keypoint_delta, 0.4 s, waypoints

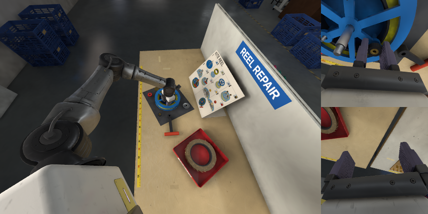R 398 380 -190, 0 100 0, 61 0 -79, 94. L 53 673 430, 0 100 0, 49 0 -87, 27. Head 52 60. Camera 741, 0 87 49, 100 0 0

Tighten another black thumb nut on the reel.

L500500500507500487492500513 E499500
